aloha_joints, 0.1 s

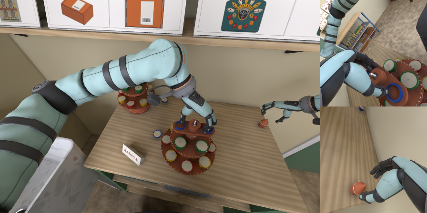R joints 70 88 -77 72 151 -53 -47, 562 -474 836, 0 0 -100, 77 64 0, 45, tips 12 10 105, 18 68 106, 3 68 105. L joints 93 32 -55 100 128 -87 1, 402 -82 983, 0 0 -100, 35 94 0, 49, tips 12 -8 105, 18 -70 106, 3 -70 105. Torso joints 175. Base. Camera 193 3 1290, 67 5 -74, 6 -100 -1
[1.618, 0.559, -0.956, 1.753, 2.236, -1.516, 0.015, 0.61, 0.012, -0.008, 0.105, 0.018, -0.070, 0.106, 0.003, -0.070, 0.105, 1.216, 1.527, -1.346, 1.254, 2.639, -0.924, -0.814, 0.56, 0.012, 0.010, 0.105, 0.018, 0.068, 0.106, 0.003, 0.068, 0.105, 0.175, 0.000, 0.000, 0.000]

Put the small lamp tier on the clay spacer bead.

[1.623, 0.562, -0.957, 1.755, 2.233, -1.511, 0.028, 0.62, 0.012, -0.008, 0.105, 0.018, -0.071, 0.106, 0.004, -0.071, 0.105, 1.216, 1.528, -1.346, 1.254, 2.639, -0.924, -0.814, 0.56, 0.013, 0.010, 0.105, 0.018, 0.069, 0.106, 0.003, 0.068, 0.105, 0.175, 0.000, 0.000, 0.000]
